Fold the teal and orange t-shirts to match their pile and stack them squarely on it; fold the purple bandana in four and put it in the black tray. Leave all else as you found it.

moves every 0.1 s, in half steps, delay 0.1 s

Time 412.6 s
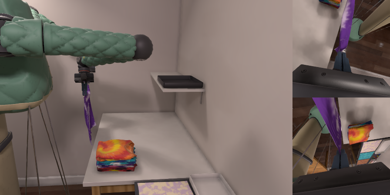C516 R406591552508590457598500517002e488517488 L391589630507593463402500483001e285465661

R486538495 L488536495
R488540497 L490538495
R490540497 L492538497
R492542497 L492540497e524528520
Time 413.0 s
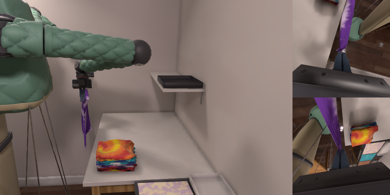C516 R403600551508590457598500517002e487522490 L389598629507593463401500483001e289467664

R494544494 L492542497e524530520
R492546497 L494542496e526530520
R494548496 L494544496
R496546498e490552499 L496544498
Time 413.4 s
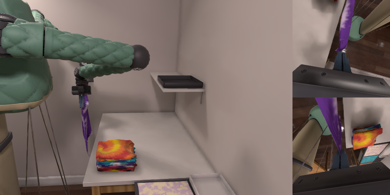C516 R402611551508590457598500517002e485528491 L388608629507593463401500483001e293472667

R496542496e488558497 L498540498
R496538496 L498534496
R498526498 L496524496
R498518498 L498516496
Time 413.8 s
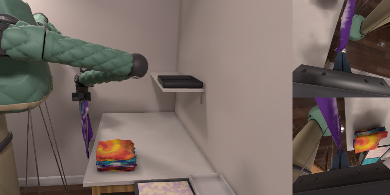C516 R402620551508590457598500517002e484536490 L388616629506593463401500483001e297476670

L498506498
R498500496 L498500498
hold
hold
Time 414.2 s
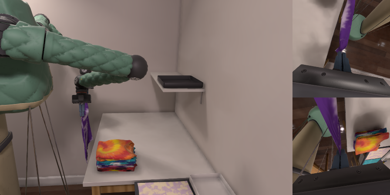C516 R401622551508590457598500517002e484537490 L388618629507593463402500483001e298477670

hold
hold
hold
L500498498
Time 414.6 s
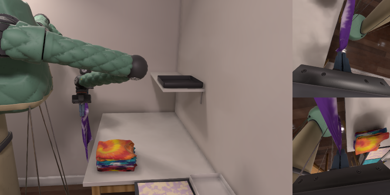C516 R402622551508590457598500517002e484537490 L388618629507593463402500483001e298477670

hold
hold
hold
hold
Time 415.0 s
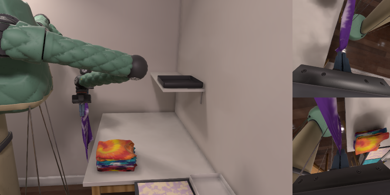C516 R402622551508590457598500517002e484537490 L388618629507593463402500483001e298477671

hold
R498498498
hold
hold
hold
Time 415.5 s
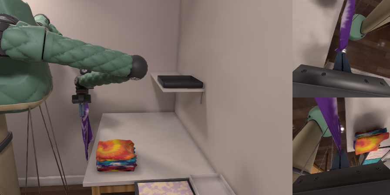C516 R401622551508590457598500517002e484537490 L388618629507593463402500483001e298477671

hold
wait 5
R500506498 L498506498
R500514498 L500514498
R504524498 L504524500
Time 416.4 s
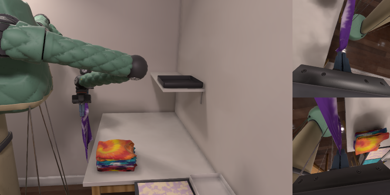C516 R402623551508590457598500517002e483538490 L388620629507593463402500483001e299478671

R506532498 L506532500
R510542497 L508542501
R512548499 L510548499
R514550499 L512550501
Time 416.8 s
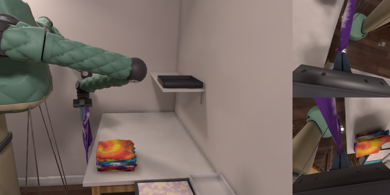C516 R404631551508590457598500517002e483542489 L390628630506593463401500483001e306484675

R516550499 L516550501
R520548502 L520548500
R522548502 L522546500
R526548502 L524546502
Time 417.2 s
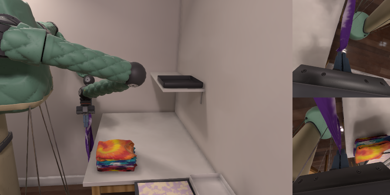C516 R408642552508590457598500517002e482546488 L394639631506593463401500483001e313494678

R528546502e491542485 L528546502
R530540504e490560473 L530542504
R532540504e490546481 L532538504
R536536503504500494500e494520494 L536534503502500494500
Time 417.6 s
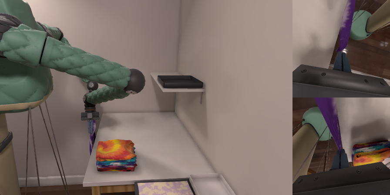C516 R414653553507590457599500517002e481556483 L401650632506593463401500483001e321503680

R540532505507500489500 L539532505501500490500
R545532507507498487500 L543534507503500488500
R549530508507498487500 L546530504503500488500
R551526506509498487500e499510492 L551526506503500486500
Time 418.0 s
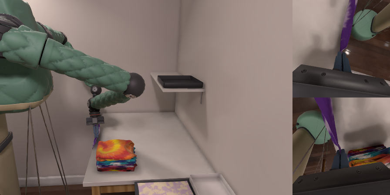C516 R424661555514591460598492518002e481556483 L410658634513592464402507483001e327511681

R553522506509500489500e496534474 L553522508503500486500
R553518506507500489500e496530478 L554516504503500488500
R550514504505500492500 L553512506503500492500
R551508508504498494500 L551508506
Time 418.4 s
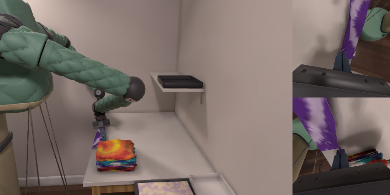C516 R436666557521591465597484517002e481560477 L422663635521591465403516483001e333517681

R547506508 L547506506
R531504506 L528502502500500498500
L508500499
hold
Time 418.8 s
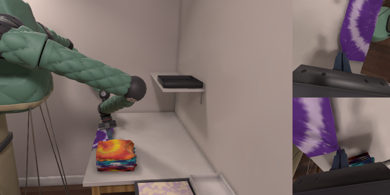C516 R444668558523591466597483517002e482559477 L430665637522591466403518483001e336521681

hold
hold
hold
R522500502 L522500502
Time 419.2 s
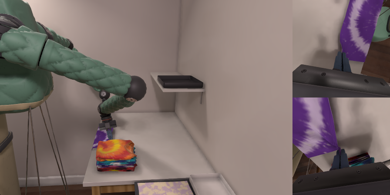C516 R444668558523591466597482517002e482559477 L430665637523591466403518483001e336521681

R545504507 L544504505
R557506508 L557504506e546530498
R555504508 L557502508e546530496
R555502506 L557500508
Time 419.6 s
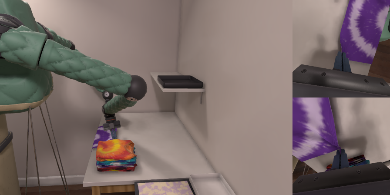C516 R454669560523591466597482517002e483557476 L440666639523591466403518483001e343525681

R553502506 L549502506
R553502506 L555500506
R553500508 L553500508
R555500508 L555500506
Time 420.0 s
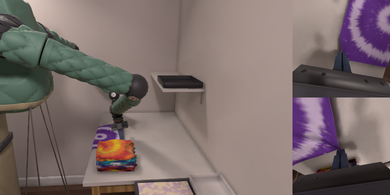C516 R465670562523591466597483517002e484556475 L452667641522591465403518483001e350530680

R555500508 L555500508
R555500506 L553500506
R553500506 L553498506
R553498508 L555498506e551530488
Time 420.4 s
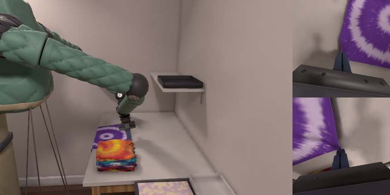C516 R478671564523591466597483517002e484555475 L464668643522591465403517483001e357535679

R553498508 L553498508e553526488
R553498508 L553498506
R553500506 L553498508
R555498508 L555498506
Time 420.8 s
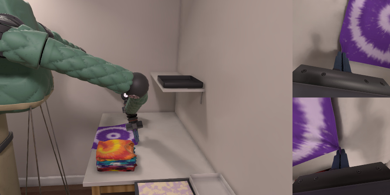C516 R490672566523591466597483517002e484554477 L476669645522591465403518483001e366539677

R551498508 L553498508
R553498508 L555498506
R553498506 L553498506
R553498506 L553496508
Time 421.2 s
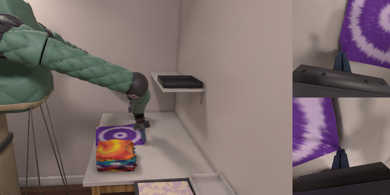C516 R502672568522591466597483517002e483554479 L488669647522591465403518484001e374544674

R551498506 L551496506
R545496507 L545496507e550526478
R537496505 L538496503e551520480
R526496502 L528494504e541522481
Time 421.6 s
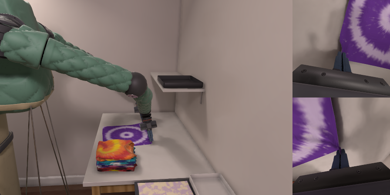C516 R512672570522591466597483517002e482555482 L499670649522591465403518483001e382547671

R518496501 L518494501e531522484
R508494499 L506496502
L500496498
hold
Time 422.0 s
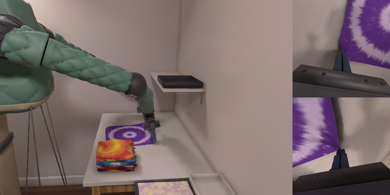C516 R516672571523591466597482517002e481555482 L503669650522591466403518483001e384548670

hold
R498492498 L498492498
R498486498 L498484498
R498478498 L498476498
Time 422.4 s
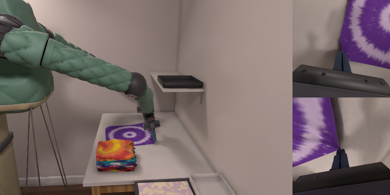C516 R516671571523591466597482517002e482554482 L503669649523591466403518483001e383547671

R494470496 L494470496
R490464495 L490464495
R486462495 L486460495
R482460495 L480460496
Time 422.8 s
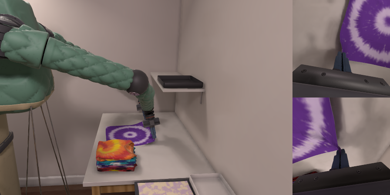C516 R515665571523591466597482518002e485550479 L501663649523591466403518483001e380543673

R477462494 L475462494
R471464492500500498500 L471464492
R469464492502500498500 L467464493
R465466491502500498500 L463466491
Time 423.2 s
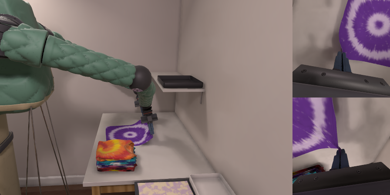C516 R510658570524591467597481518002e488545476 L496655648523591466403518483001e373538676

R461468489 L459468491502498500500e483484507
R457470491502500498500 L457472491e483482507
R455472491 L455474489
R453478490 L451476490
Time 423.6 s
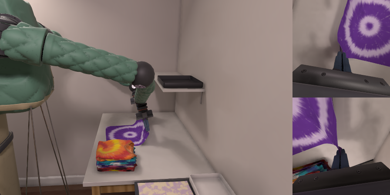C516 R501652568525591468596479517002e490541473 L487649647523591467403518483001e365532679

R451478488500500498500 L447478488500500502500
R449482488502500496500 L445482488
R447484488 L445486488
R443488488502498498500 L443490488
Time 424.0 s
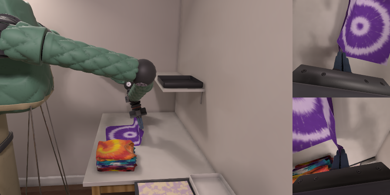C516 R491648566527591469596478517002e492539471 L476646645523592467403518482001e356527680

R443492488502498498500 L441492489
R443496488502500498500 L439496487
R443498486502500498500 L439500487502500500500
R445502488 L441504489
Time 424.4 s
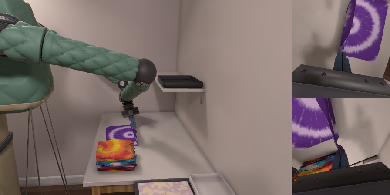C516 R479647564529591471595476517002e492539471 L464645643523592467403518482001e347522681

R445504488502500498500 L443506488
R443508488502500496500 L443508488
R447510488502498496500 L445510486
R447514490 L445514488500498502500
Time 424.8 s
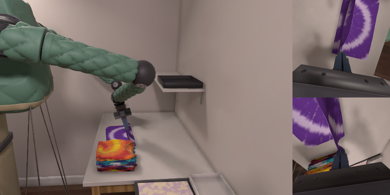C516 R467649562531591472595474518002e490542472 L451647640523592468403518483001e340519682

R449516488502500498500 L447518488
R453520488502500498500 L451522490
R455522489 L451524490
R457524491502500498500 L455524489502500500500
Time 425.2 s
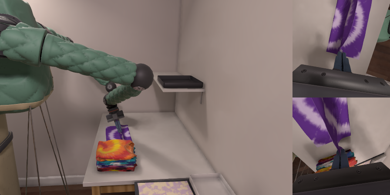C516 R457653560532591473594472518002e488546474 L441652639522592468403517482001e336517682

R459528491 L459526489
R465528493502498498500 L463530491
R469530492 L467532493
R471532492502500498500 L471532492
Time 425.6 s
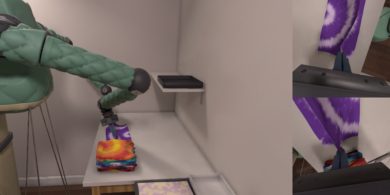C516 R448659559533591474594471518002e486552476 L432659637522592469403517482001e335518681

R475534494 L473534492
R480534496 L479534494
R484534495 L484534495
R490530497e482534505 L490530497
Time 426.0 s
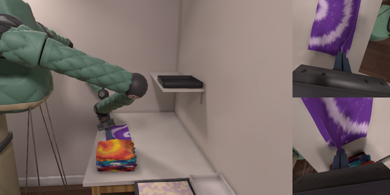C516 R444668558534591474594470518002e482557477 L427667636522592469403517482001e337521681

R494526496e482540497 L492524495e524520498
R496520496e483540491 L494518494
R498512496e485532493 L500510498
Re490522499
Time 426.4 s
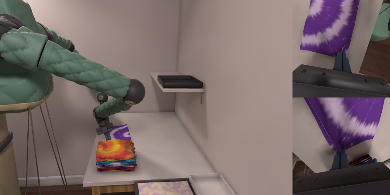C516 R443673557534591474594470518002e480565475 L426673636522592469403517482001e339523681

hold
L498496496
hold
R498498498
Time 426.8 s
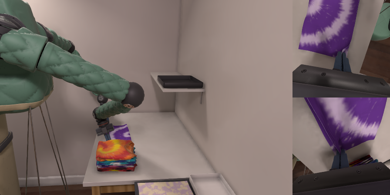C516 R443674557534591475594470518002e480565474 L426673636522592469403517482001e339524681

hold
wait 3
R500498498500500498516 L500496496502500500516
hold
R498496498
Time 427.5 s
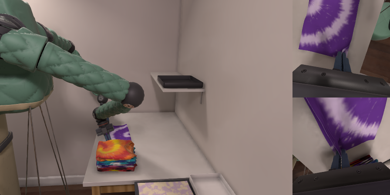C516 R443674557535590474593469518018e480565474 L426673636522593469403517482017e339524681

hold
L496496496
R496498498
R492498497 L492496495
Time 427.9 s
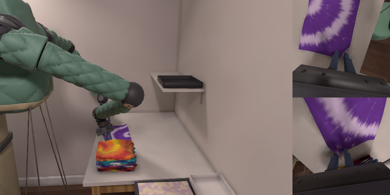C516 R442674557535590474593469518018e480565475 L426673636522593469403517482017e339524681

R488498497 L488498495
R484498495 L484498495
R480496496 L481496493
R477496494 L477496492
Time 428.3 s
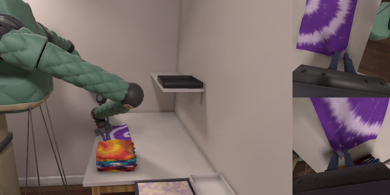C516 R439674557535590474593469518018e479566475 L423673635522593469403517482017e338523681

R477498494 L475496492
R477496494 L475494492
R477492494 L475492492
R477484494 L477484492
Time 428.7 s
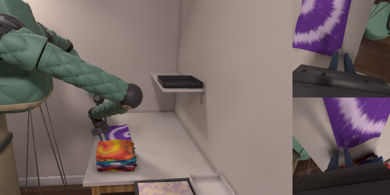C516 R435673556535590474593469518018e478567476 L418673635522593469403517482017e335521681

R480474496 L479474494
R484460497 L484460495
R490450497 L490450495
R494458496 L496456494
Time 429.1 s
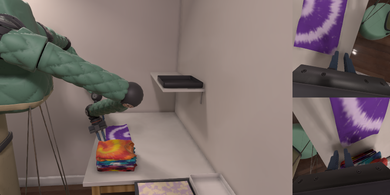C516 R431666556535590475593469518018e480564476 L415665634522593470403517482017e330515681

R498478496 L498476494
hold
hold
hold
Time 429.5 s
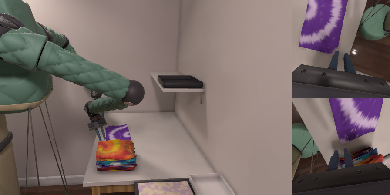C516 R431663555535590475593469518018e480563476 L415663634522593469403517482017e329513681

hold
hold
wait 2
L498498498
Re489532483
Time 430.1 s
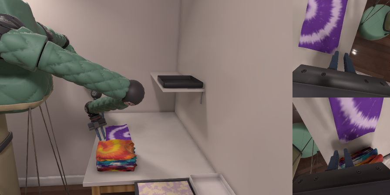C516 R431663555535590474593469518018e480563476 L415663634522593469403517482017e329513681

Re479562464
Re473574458
Re469572462
R498498498e465570465
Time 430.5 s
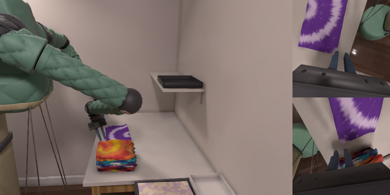C516 R431663555534590474594470518018e476577466 L415663634522593469403517482017e329513681

Re461568467
Re459566469
Re458564471
Re456560473
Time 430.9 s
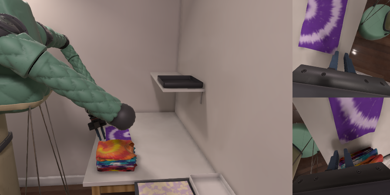C516 R431663555534590474594470518018e467592458 L415663634522593469403517482017e329513681

Re452558478
Re450556480
Re448554482
Re447550484
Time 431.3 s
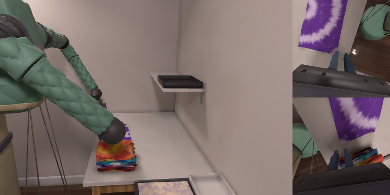C516 R431663555534590474594470518018e457604451 L415663634522593469403517482017e329513681

Re443550486
Re443546488
Re445542492
hold
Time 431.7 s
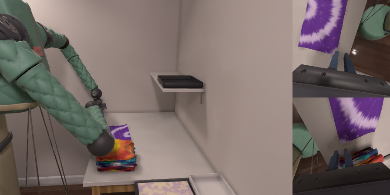C516 R431663555534590474594470518018e445615447 L415663634522593469403517482017e329513681

Re486508505
hold
hold
hold
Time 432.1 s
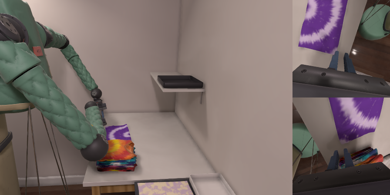C516 R431663555535590474593469518018e443616447 L415663634522593469403517482017e329513681

R498496498500494502510e513490509 L508494493500504500510
R498494498500490502500e529478512 L521490492502510500500
R500494498498484502500e543466517 L535488489502516502500
R500494500496480504500e554456520 L545486486504522502500
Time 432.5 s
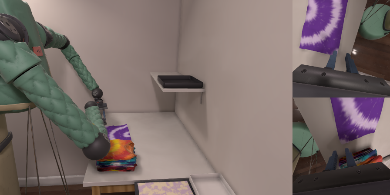C516 R431663555535591476593470523028e448612447 L418662633521593469402517487027e331515681

R502492500496474506500e562446523 L559484481504528502500
R500492500496470506500e562440523 L565482479506532502500
R500492500496468506500e562436525 L568482475506534502500
R500492500494468506500e560432527 L564482473506534502500
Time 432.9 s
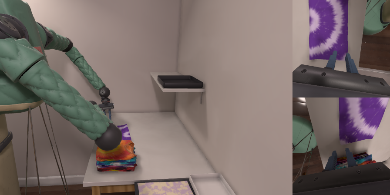C516 R432662556536591481587474542028e462599451 L431659630512594468402516509027e340521681

R502494498494468506500e556432530 L560486467506534502500
R500494500496468506500e552428530 L558486465506536502500
R500494500497468508500e546432529 L551490464506534502500
R502494500495468508500 L547492460506534502500
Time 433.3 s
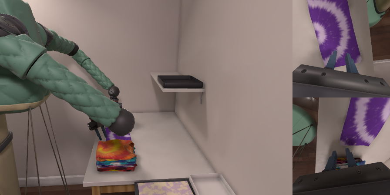C516 R432661556536592487575480563028e474584457 L444657624503595470407514535027e352529680

R502496498494468506500 L543494459506534500500e567532489
R502496498496468506500 L541496455506536500500
R502496500496468506500 L538496451506536502500
R502498500494468506500 L538498447506534502500
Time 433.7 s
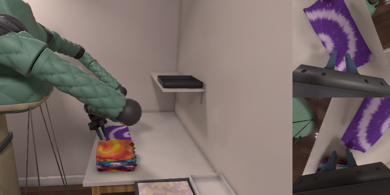C516 R433661556535593492558486580028e478577457 L454657615495597475420511559027e365535678

R502496500496468506500 L538500445506532502500
R502498500496468506500 L538500441506534502500
R504500498494468506500 L535500437506534502500
R502498500494468506500 L535502433506536502500e584530467
